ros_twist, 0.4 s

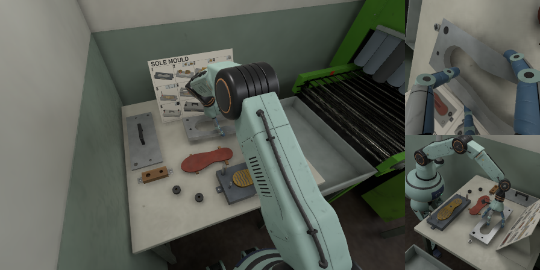R 603 -104 902, -1 -47 -88, 4 88 -47, 109, tips 0 -36 147, 72 26 146, -70 28 147. Base. Head -19 50. Camera 47 185 1525, 61 -21 -76, -32 -95 0

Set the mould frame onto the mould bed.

twist: {linear: {x: 0.000, y: -0.001, z: 0.010}, angular: {x: 0.00, y: 0.00, z: 0.00}}
gripper: {position: 0.094}
thumb: {thumb_x: 0.000, thumb_y: 0.000, thumb_z: 0.000}
index: {index_x: 0.000, index_y: 0.000, index_z: 0.000}
middle: {middle_x: 0.000, middle_y: 0.000, middle_z: 0.000}
cmd_vel: {linear: {x: 0.000, y: 0.000}, angular: {z: 0.000}}
head: {pan: 0.00, tilt: 0.00}
